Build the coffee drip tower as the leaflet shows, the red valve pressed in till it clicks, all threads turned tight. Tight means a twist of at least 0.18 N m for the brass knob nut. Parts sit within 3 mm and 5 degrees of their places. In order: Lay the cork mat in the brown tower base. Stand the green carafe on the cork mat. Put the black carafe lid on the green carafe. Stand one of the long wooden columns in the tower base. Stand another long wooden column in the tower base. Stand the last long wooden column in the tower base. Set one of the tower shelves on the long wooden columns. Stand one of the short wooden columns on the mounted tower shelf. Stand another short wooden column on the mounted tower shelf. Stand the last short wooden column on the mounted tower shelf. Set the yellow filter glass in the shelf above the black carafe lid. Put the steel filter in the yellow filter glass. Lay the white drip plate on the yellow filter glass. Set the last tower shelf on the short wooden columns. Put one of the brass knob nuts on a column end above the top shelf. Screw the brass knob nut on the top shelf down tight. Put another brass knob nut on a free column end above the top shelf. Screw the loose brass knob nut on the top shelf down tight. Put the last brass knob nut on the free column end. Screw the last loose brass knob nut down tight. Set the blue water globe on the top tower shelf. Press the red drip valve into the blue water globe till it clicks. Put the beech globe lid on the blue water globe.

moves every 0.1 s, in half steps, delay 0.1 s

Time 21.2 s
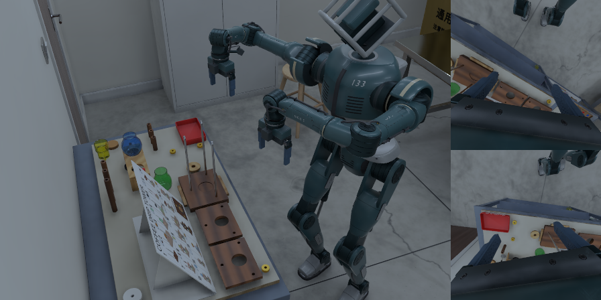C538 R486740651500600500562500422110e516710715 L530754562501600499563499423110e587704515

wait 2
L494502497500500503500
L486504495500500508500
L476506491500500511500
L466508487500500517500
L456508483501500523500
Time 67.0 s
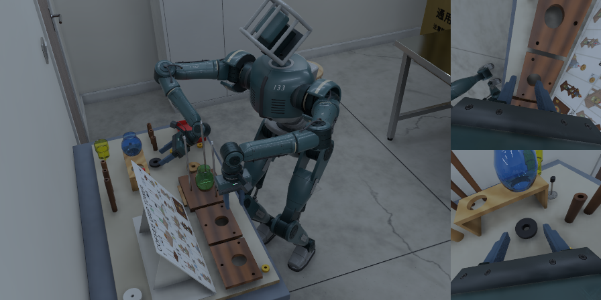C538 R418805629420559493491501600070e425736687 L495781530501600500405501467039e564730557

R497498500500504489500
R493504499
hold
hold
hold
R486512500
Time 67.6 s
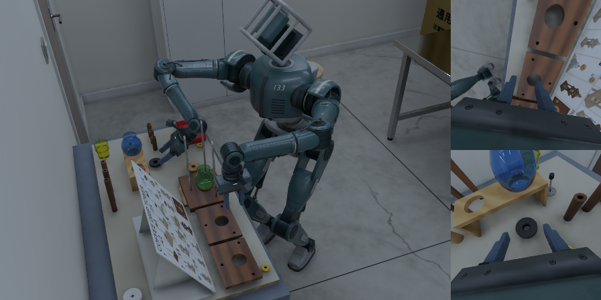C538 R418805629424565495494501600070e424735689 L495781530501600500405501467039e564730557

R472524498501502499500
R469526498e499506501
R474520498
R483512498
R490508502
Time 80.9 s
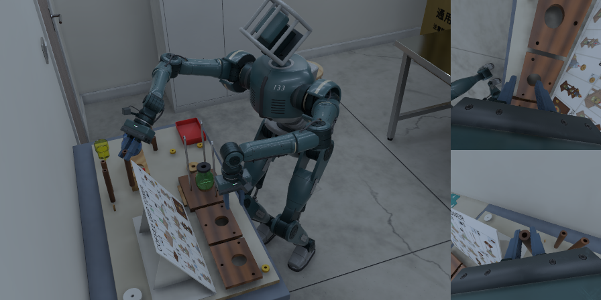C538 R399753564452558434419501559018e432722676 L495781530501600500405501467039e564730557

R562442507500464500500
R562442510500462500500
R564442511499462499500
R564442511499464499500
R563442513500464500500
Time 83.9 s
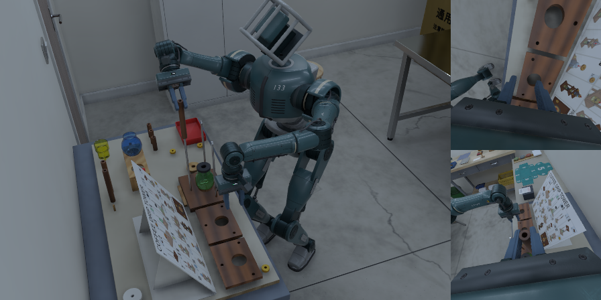C538 R453712575526562426405502469018e434713682 L495781530501600500405501467039e564730557

R501508496
R500510500
R499506507
R496504510496500499500
R499504507496500499500
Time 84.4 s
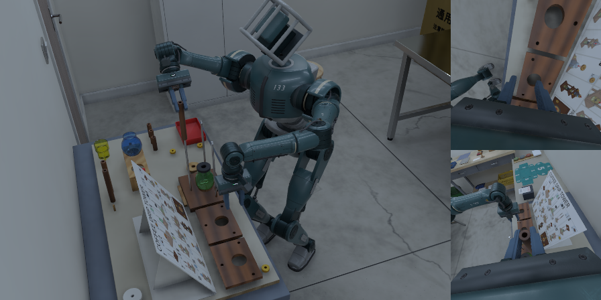C538 R453714575526561425405501469018e433714683 L495781530501600500405501467039e564730557

R499504504
hold
hold
R500518503499500499500
R499540504497500497500
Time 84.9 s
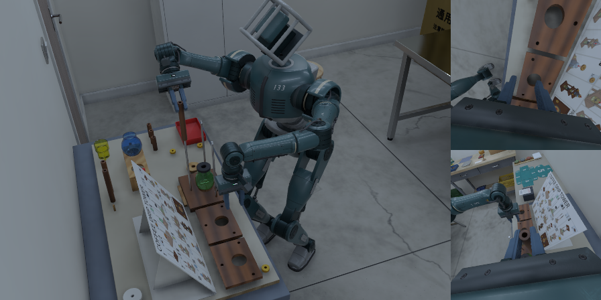C538 R453714576526559424405501469018e432715685 L495781530501600500405501467039e564730557

R497562503
R500576500
R500584500500500500500
R500588500
R500590500
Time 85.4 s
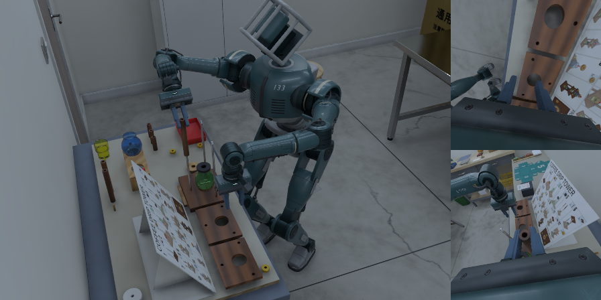C538 R453734577526558423405502469018e427724689 L495781530501600500405501467039e564730557

R501588501e489530514
R501590501
R500590500
R500592500
R500586500
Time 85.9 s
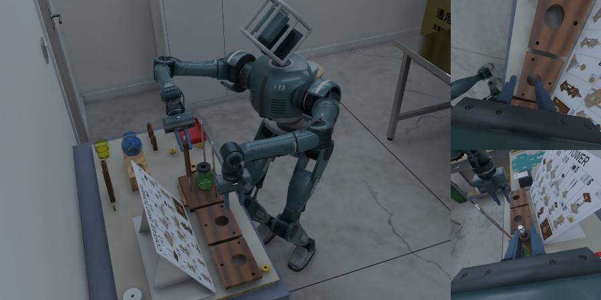C538 R453756577526558423405502469018e424734692 L495780530501600500405501467039e564730557

R501576501
R501558501
R501536501500500500500
R500520500
R500508500
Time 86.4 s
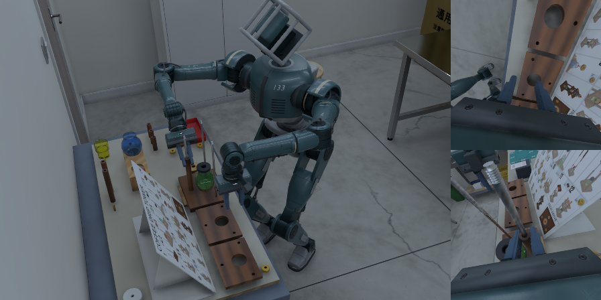C538 R453775577526558423405501469018e423741693 L495781530501600500405501467039e564730557

hold
R500502500
hold
R500502500500500500513
hold
hold
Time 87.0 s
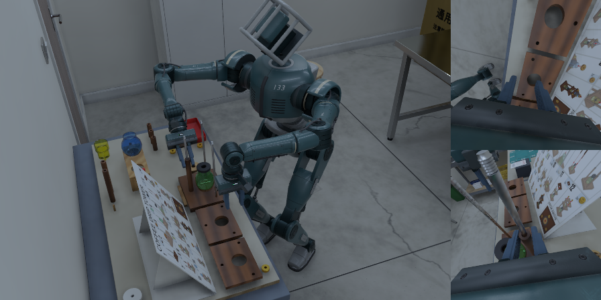C538 R454775577526558423405501469023e423742693 L495781530501600500405501467039e564730557

hold
R499496501
R495488514
R491478530
R484472537500504500500e497484538
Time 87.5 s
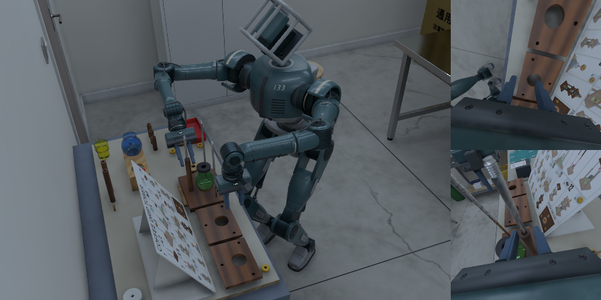C538 R453774579526558423405501469031e423742694 L495781530501600500405501467039e564730557

R475474535500508500507e498482540
R460484522501518499500
R442494509503528500500
R432500499503534500500
R429504493503536500500
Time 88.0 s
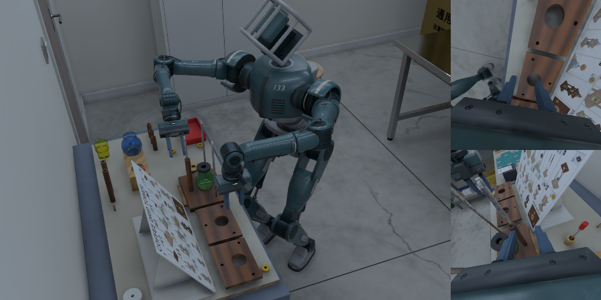C538 R444769586516558420402502482038e422738703 L495781530501600500406501467039e564730557

R432506490503536500500
R436504492501536501500
R436502492501536501500
R436500492503538500500
R439498492503538500500
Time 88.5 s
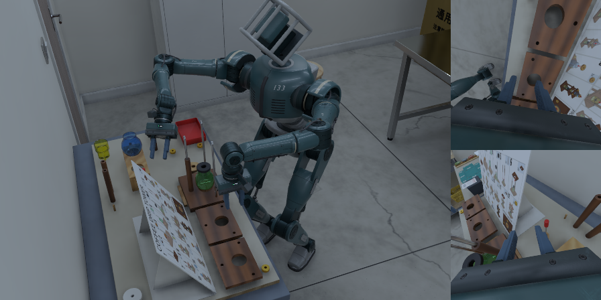C538 R423770583486560422402502519038e423736701 L495781530501600500405501467039e564730557

R442494492503536500500
R443490493503536500500e506484470
R443490493503536500500e508482466
R443496493501538499500
R443506493501538499500
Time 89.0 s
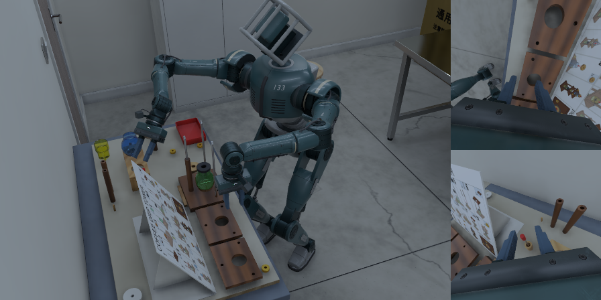C538 R407768581460563433414501552038e424733694 L495780530501600500405501467039e564730557

R445520494503536500500
R448528497503536500500
R450536500501536499500
R453542500501536499500
R453546500501536499500
